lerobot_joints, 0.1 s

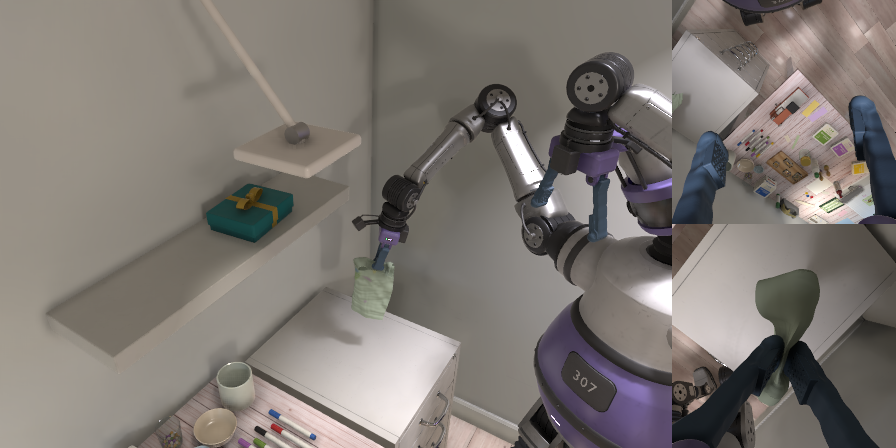R joints 7 133 -20 121 -67 52 51, 370 -489 1027, 20 -12 -97, -54 -84 -1, 3. L joints 155 -2 -100 56 -27 115 -112, 307 -29 1392, 0 0 -100, 0 100 0, 100. Torso joints 216. Camera 931 444 1816, -37 -77 -52, -90 44 -2
{"right_j1.pos": 6.6, "right_j2.pos": 132.6, "right_j3.pos": -20.3, "right_j4.pos": 121.4, "right_j5.pos": -67.1, "right_j6.pos": 52.1, "right_j7.pos": 50.8, "right_grip.pos": 3, "left_j1.pos": 155.2, "left_j2.pos": -1.9, "left_j3.pos": -99.6, "left_j4.pos": 56.4, "left_j5.pos": -26.7, "left_j6.pos": 114.7, "left_j7.pos": -112.4, "left_grip.pos": 100, "t1.pos": 216.1}

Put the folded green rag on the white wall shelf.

{"right_j1.pos": 8.2, "right_j2.pos": 132.4, "right_j3.pos": -17.3, "right_j4.pos": 121.3, "right_j5.pos": -67.6, "right_j6.pos": 56.3, "right_j7.pos": 61.0, "right_grip.pos": 2, "left_j1.pos": 155.3, "left_j2.pos": -2.0, "left_j3.pos": -99.6, "left_j4.pos": 56.2, "left_j5.pos": -26.7, "left_j6.pos": 114.9, "left_j7.pos": -112.4, "left_grip.pos": 100, "t1.pos": 215.3}
